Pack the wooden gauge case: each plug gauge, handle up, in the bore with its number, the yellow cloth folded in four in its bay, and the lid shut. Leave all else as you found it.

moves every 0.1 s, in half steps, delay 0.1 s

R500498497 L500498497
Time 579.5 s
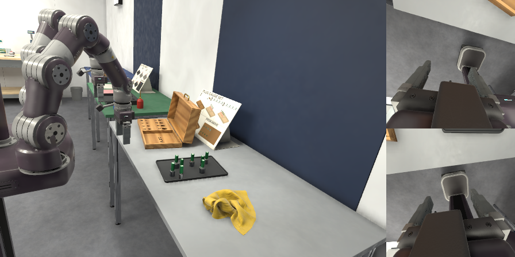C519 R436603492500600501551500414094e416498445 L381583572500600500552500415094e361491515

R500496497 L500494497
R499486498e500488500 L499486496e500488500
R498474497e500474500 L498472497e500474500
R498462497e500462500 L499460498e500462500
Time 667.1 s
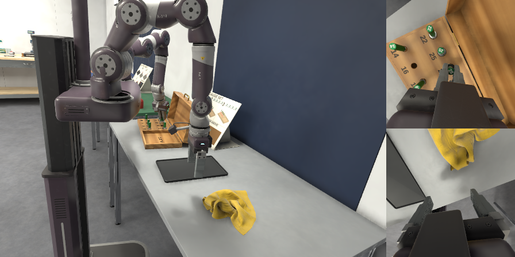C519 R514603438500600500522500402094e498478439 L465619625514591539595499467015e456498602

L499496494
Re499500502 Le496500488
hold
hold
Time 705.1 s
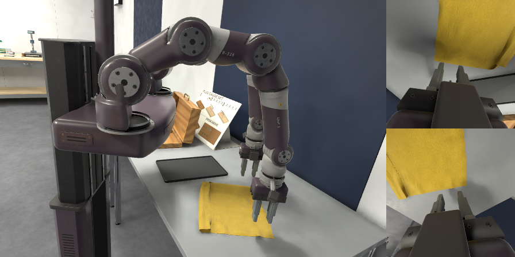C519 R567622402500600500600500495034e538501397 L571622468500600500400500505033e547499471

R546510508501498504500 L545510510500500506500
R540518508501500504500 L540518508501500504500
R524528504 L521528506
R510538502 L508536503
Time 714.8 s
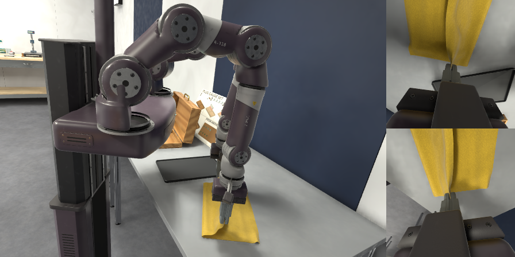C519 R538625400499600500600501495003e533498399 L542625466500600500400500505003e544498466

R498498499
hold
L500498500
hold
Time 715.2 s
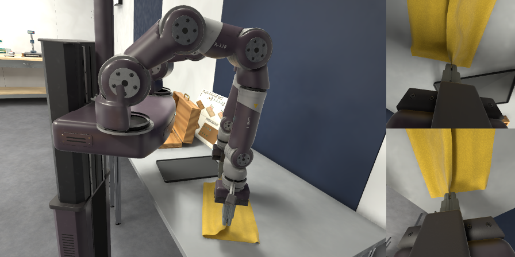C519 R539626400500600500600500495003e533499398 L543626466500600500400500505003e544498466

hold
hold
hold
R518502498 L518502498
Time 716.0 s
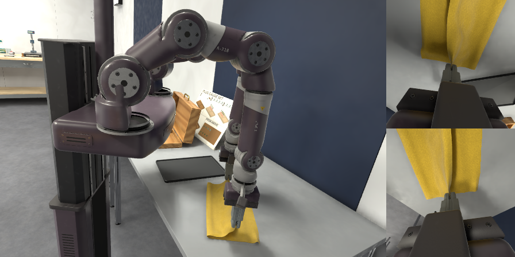C519 R548627399500600500600500495003e535501397 L552627466500600500400500505003e545500467

R555508496 L553510496
R546514496 L548514498
R539520497e503536492 L541520498e508516503
R535522498 L535522498
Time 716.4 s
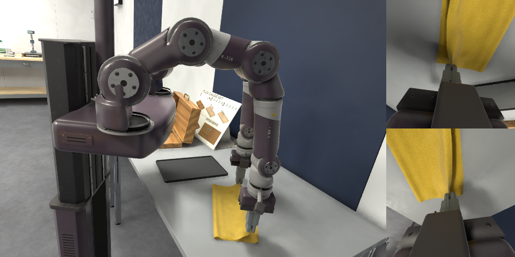C519 R559630398500600500600500495003e538505395 L563630465500600500400500505003e547504467

R530520498501500498513 L529522498500500500513
R524512498 L524512498
R520502499500500500519 L520500499501500498516
R517496500 L515496499
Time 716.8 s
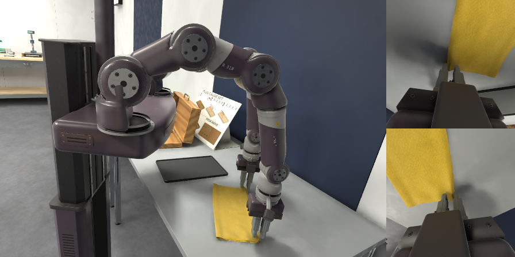C519 R566634398500600500600500495029e539512394 L569634465500600500400500505029e548509467

R513492500 L513492498
R507470498 L508472501
R496446494501504498500 L499452497500496500504
R473430475500514500500 L485450482500476500500
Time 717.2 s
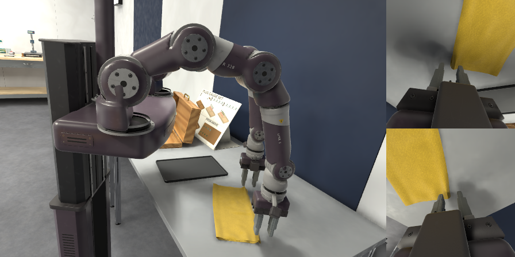C519 R568630398500600500600500495032e539510394 L572630465500600500400500505037e548508468

R453422453500528500500 L476458466500454500505
R440424436500538500500 L471474456500440500500
R433432427499544502497 L469488450500434500504
R433440427499544502500 L467496450500430500500
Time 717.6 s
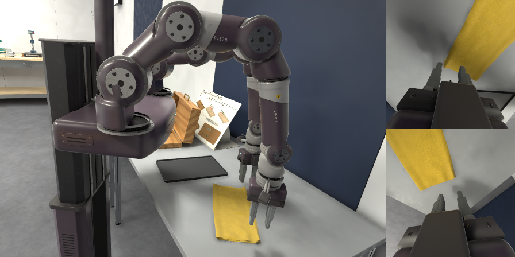C519 R559614387501600501596499473031e534494388 L567623457500600500404500471045e545499463

R437444433499542502500 L469496450500430500505
R449454447499534502500 L469496450500430500500
R462466463499524502500 L469496450500430500505
R479484482499512502500 L468496452498430499500
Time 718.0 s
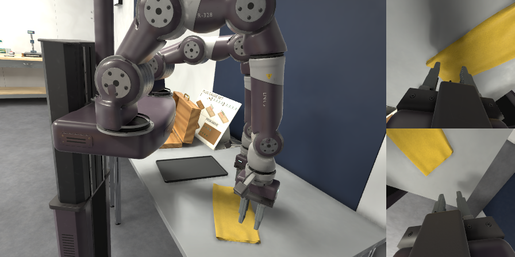C519 R547603374501600501586499449029e525481378 L561622446500600501431501428055e542498454

R491494495 L470494453498430499505
L472496454497432501500
L473496458499438502500
L476496466500452500500
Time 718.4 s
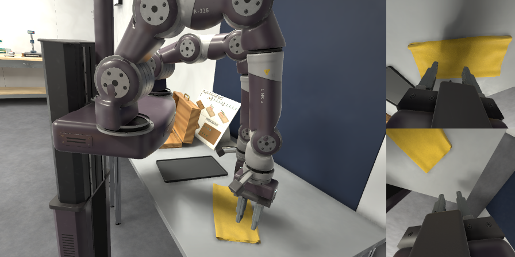C519 R546602373500600501584500446029e524479376 L555622436500600500474500403060e538497446

L483496477500466500500
L491498490498482499500
hold
hold
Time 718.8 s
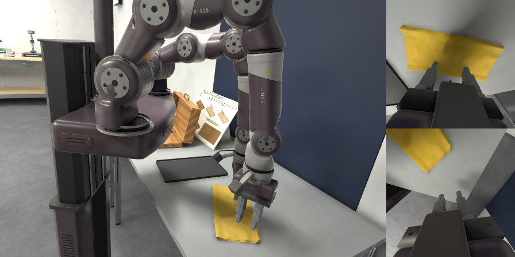C519 R546602373500600501584500446029e524479376 L552621432500600500495500400060e536497441

L499498502500500500500
hold
hold
hold
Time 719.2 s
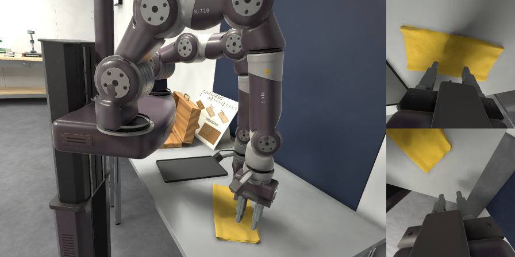C519 R546602373500600501584500446029e524479376 L552621432500600500495500400060e536496441

L496510499
L493528495500502500500
L493544495
L496550499
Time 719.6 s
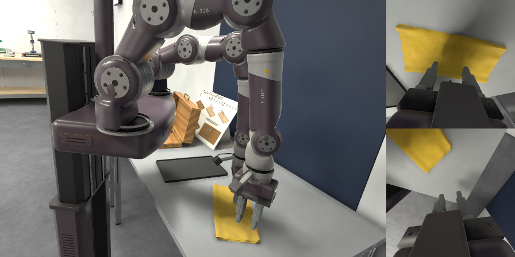C519 R546602373500600501584500446029e524479376 L552625431500600500494500400060e536499440

L496550501
L497544501
L497532501
L497518503
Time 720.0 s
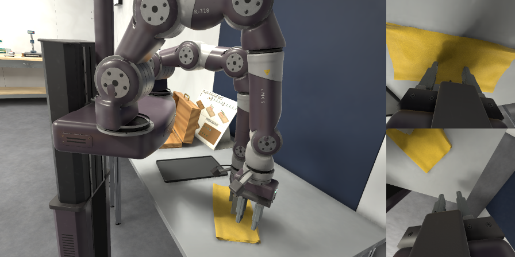C519 R546602373500600501584500446029e524479376 L551636431500600500494500400060e538509439

L497508503
L499504502
L500504500
L497504501
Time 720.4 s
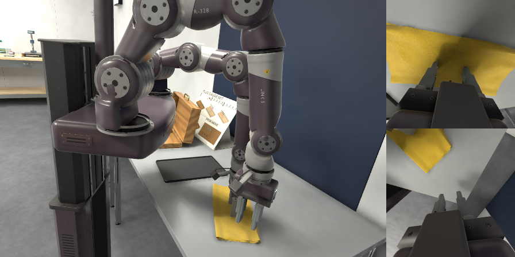C519 R546602373500600501584500446029e524479376 L551638431500600500494500400060e538512439

L497504501
L497506501
hold
L497506501500500500503
hold
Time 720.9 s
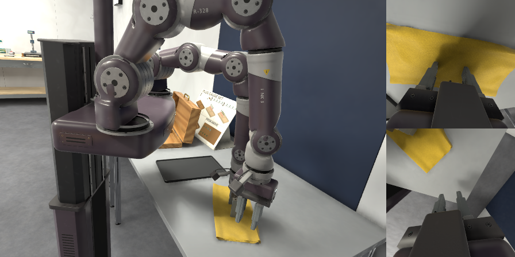C519 R545602373500600501584500446029e524479376 L551638431500600500494500400060e538513439

hold
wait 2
L495506502500502500490
L495506502500502500490
L495506502500500500490
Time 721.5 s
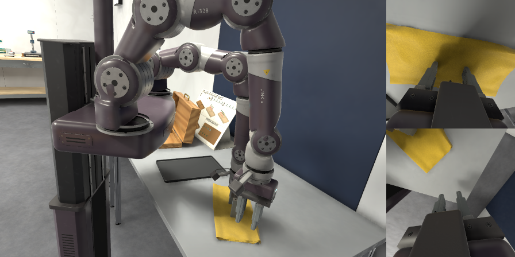C519 R546602373500600501584500446029e524479376 L551638431501600500494500400053e538513439

L492506504499500502490
L492506504499500502490
L492506504500500500490
L490506503500500500490
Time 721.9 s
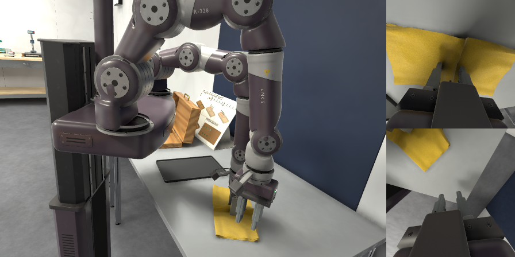C519 R546602373500600501584500446029e524479376 L551638431500600499494499400041e538512439

L491506501500500500490
L493506502500500500490
L493506502500500500490
L493506502499500502490
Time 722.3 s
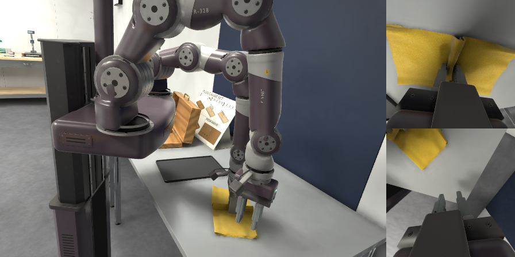C519 R546602373500600501584500446029e524479376 L550638431501600500494500400022e538512438

L493506502499500502493
L495504502500500500493
L497500501502500501495
L497492501502500501495
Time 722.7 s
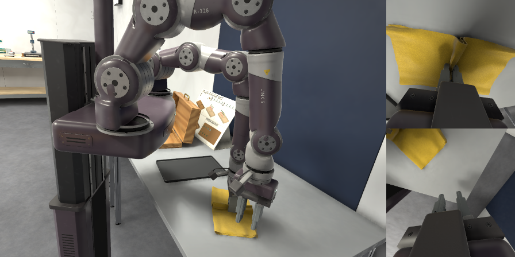C519 R546602373500600501584500446029e524479376 L550638431501600499494499400010e538512438

L497486501
L499488502
hold
hold
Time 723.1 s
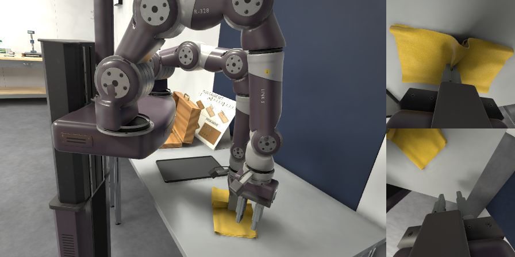C519 R546602373500600501584500446029e524479376 L550636431500600500494500400004e537510438

L497498501
L497494501
L497474501
L499450502
L499422502
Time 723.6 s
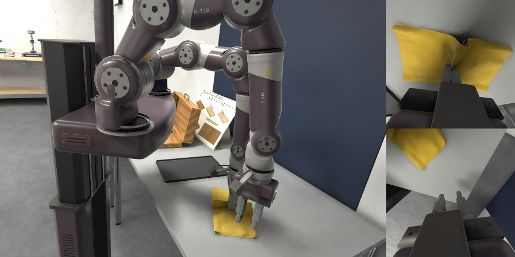C519 R546602373500600501584500446029e524479376 L550634431500600500494500400004e537508439

L497402501
L497390501
L495392507499500502500
L480410537498498506500
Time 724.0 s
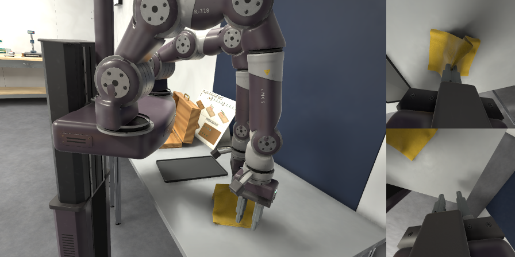C519 R546602373500600501584500446029e524479376 L550615431501600500494500400004e533490441

L463436572496496511500
L453464600493494514500
L446484614493494512500
L441494621497494509500
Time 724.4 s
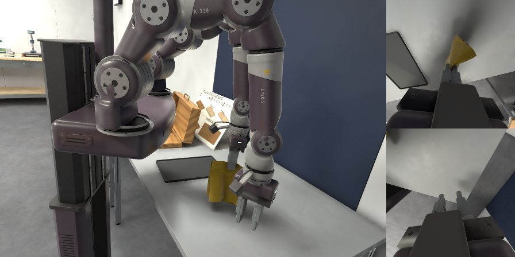C519 R546602373500600501584500446029e524479376 L544600444495600496497496400004e530476453

L437496622501494504500
L435496621502492501500
L434496618502492501500
L430496617504494501500
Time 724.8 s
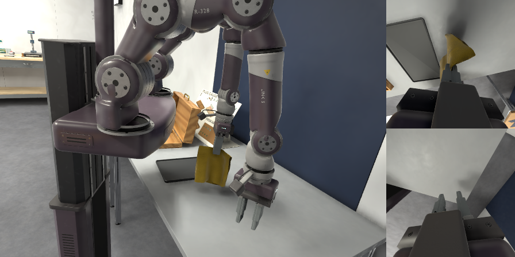C519 R546602373500600501584500446029e524479376 L533599469492599493502494400004e527473474

L431498615504494501500
L431500613504492499500
L433500610506492496500
L439502599509494493500
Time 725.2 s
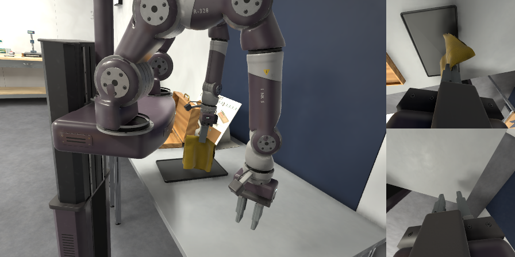C519 R546602373500600501584500446029e524479376 L519598493493600494507494400004e517472495

L444502584510494491500
L457504565509496493500
L469502544508498496500
L484502522505498498500
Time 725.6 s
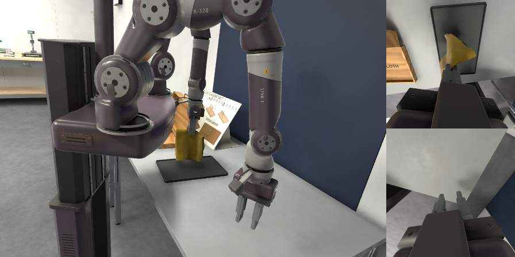C519 R545602373500600500584500446029e524479376 L509598512499600498511498401004e502472507

L493502508
hold
hold
hold
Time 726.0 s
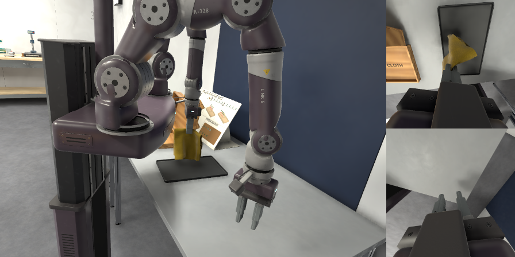C519 R546602373500600500584500446029e524479376 L507599515500600500511500401004e499472508

hold
hold
B498501503
B492507516
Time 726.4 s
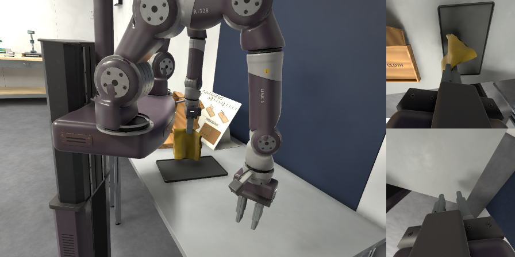C519 R546602373500600500584500446029e524479376 L507599515500600500511500401004e500472508

B484514534
R494496504498500499500 B477520548
R492494510 B474521553
B476519547
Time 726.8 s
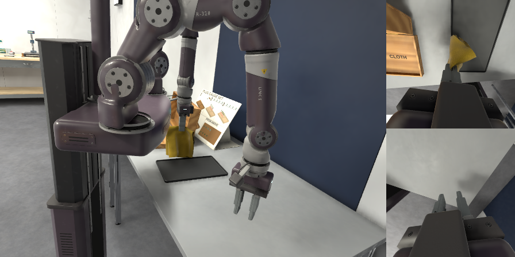C519 R545603385500600501588500453029e523479387 L494598523500600501520501402004e487472517

B484513532
B493506514
hold
hold
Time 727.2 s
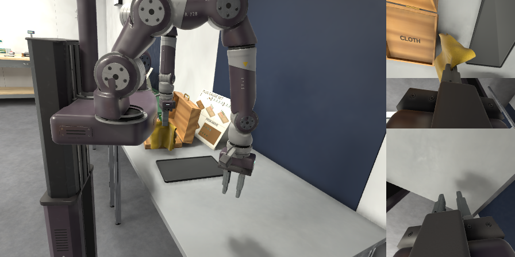C519 R540602403501600499593499462029e520479401 L476599535501600500530499404004e472472526

hold
hold
hold
hold
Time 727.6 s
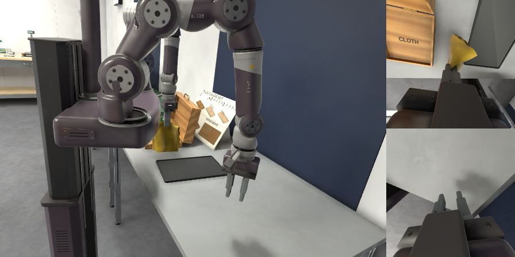C519 R543603401500600500593500462029e520479401 L478599534500600500529500404004e472472526

hold
hold
hold
hold
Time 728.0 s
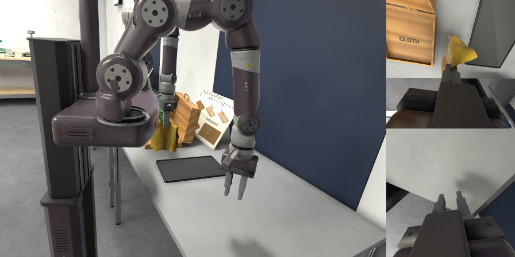C519 R542602402500600500593500462029e520479401 L478599534500600500529500404004e472472526

hold
hold
hold
hold
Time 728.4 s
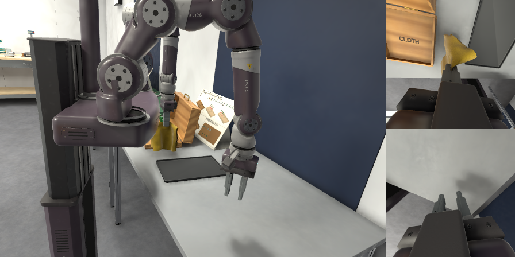C519 R542602402500600500592500462029e520479401 L478599534500600500529500404004e472472526

hold
L492508521
L487518546
L480528569
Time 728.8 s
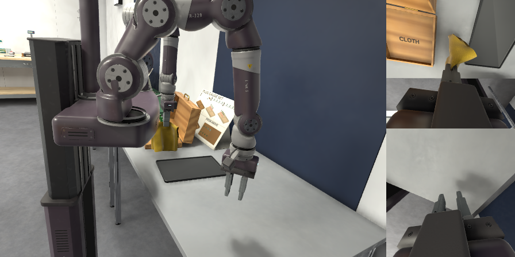C519 R542602401500600500592500462029e520479401 L477599535500600500529500404004e472473528

L478532585
L476538588
L475540585
L476540581
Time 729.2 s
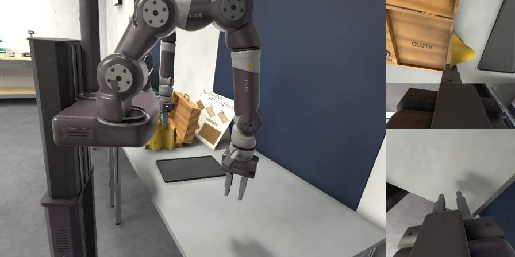C519 R542602402500600500592500462029e520479401 L473606552500600499529499404004e469480542

L474542575
Re498500499 L475542571e482546562
L477540567e482546550
L478538561
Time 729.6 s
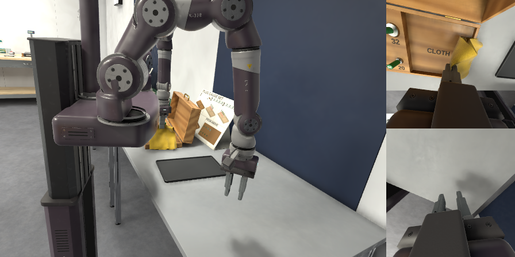C519 R542602402500600500592500462029e520479401 L468615568500600499529499404004e465489556

L480536558
L481534556
L481534552
L483530545
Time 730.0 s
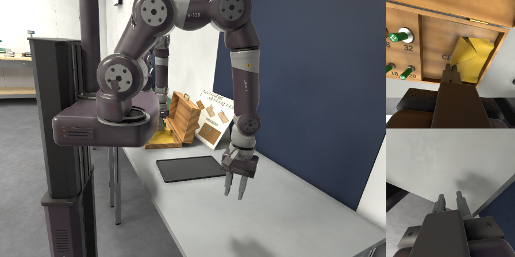C519 R542602402500600500593500462029e519479401 L464624581500600500529500404004e461499562

L488524537
L492512521
hold
L498498499
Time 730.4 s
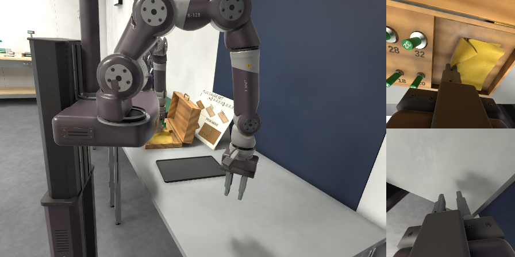C519 R542602402500600500593500462029e519479401 L462629589500600500529500404004e459506565

hold
hold
hold
hold
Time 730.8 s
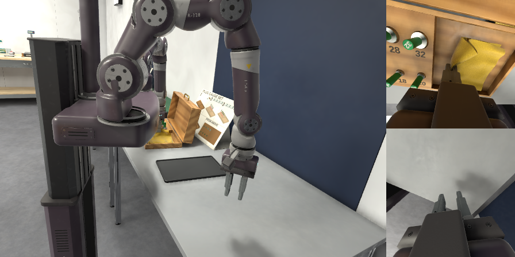C519 R542602402500600500592500462029e519479401 L462629590500600500529500404004e459506565

L499494506
L497492512500500500526
L497492512
L498494503
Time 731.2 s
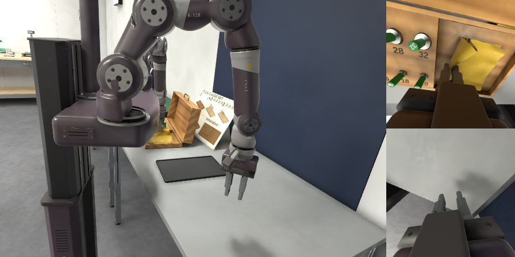C519 R542602402500600500592500462029e519479401 L462628591500600500529500404026e458506566

hold
L499494497
L499476497
L499454497
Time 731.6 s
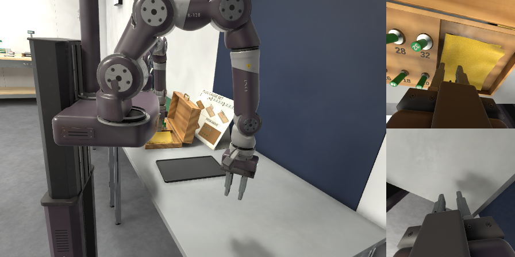C519 R542602402500600500592500462029e519479401 L462627592500600500529500404030e458506566

L498430496
L499416490
L504418474
L508430458
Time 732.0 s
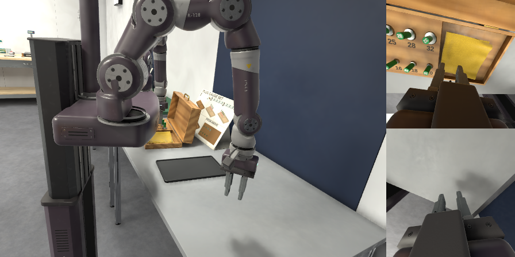C519 R542602402500600500592500462029e519479401 L462613591500600501529501404030e458494562

L508448456
L506468462
L503484479
L501494491
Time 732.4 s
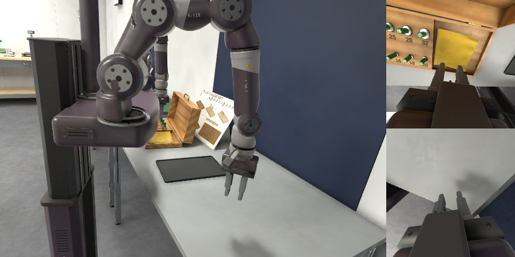C519 R542602402500600500593500462029e519479401 L464604583500600501529501404030e459482556

hold
hold
hold
hold
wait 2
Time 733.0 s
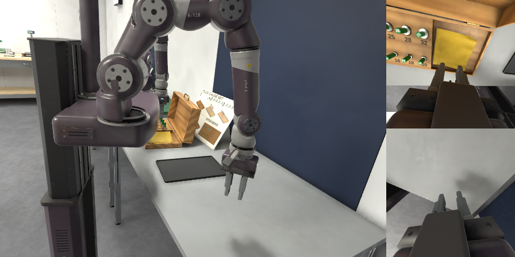C519 R542602402500600500592500462029e519479401 L464603582500600500529500404030e459482555

hold
L498498496
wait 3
L502488504498488496500
L505478512495474492500
L507470520495462488500
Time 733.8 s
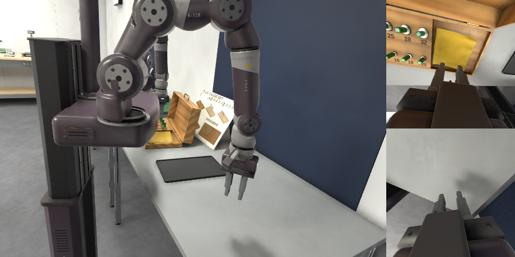C519 R542602402500600500592500462029e519479401 L464603583501600499532499405030e459481555

L509464524494454487500
L510460527492450486500
L510462527493450484500
L510462527493450484500
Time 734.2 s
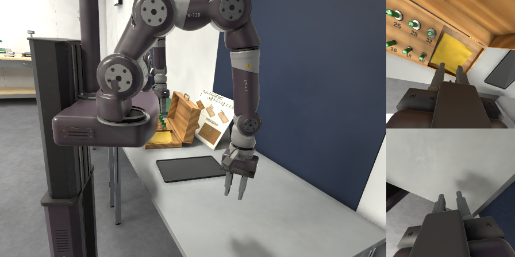C519 R542602402500600500592500462029e519479401 L466596588510599496560491420030e456479555

L510460527493450484500
L510460527492450486500
L512460528492450486500
L511460529493450484500
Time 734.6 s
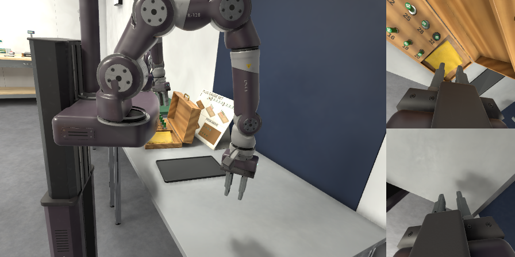C519 R542602402500600500592500462029e519479401 L469588594522597497583480448030e453476554

L508460530493450484500
L509460528493450484500
L511460529493448484500
L511460529493450484500
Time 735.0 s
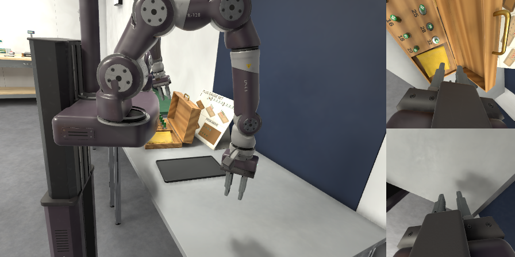C519 R542602402500600500592500462029e519479401 L471580601533594502593468483030e450474553

L516460532492452486500
L537462536494458487500
L560468535496466491500
L574476532499480495500
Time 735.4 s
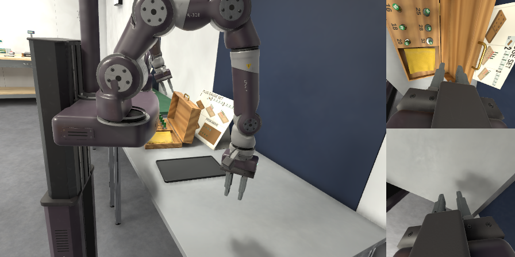C519 R542602402500600500592500462029e519479401 L476572608540591510589458517030e450472552

L579482528499492497500
L568488519
L552490514501500498500
L526494506
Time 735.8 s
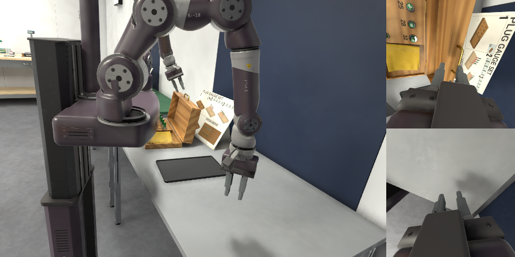C519 R542602402500600500593500462029e519479401 L491568614541590512586457527030e458473553

L507496500
hold
hold
hold
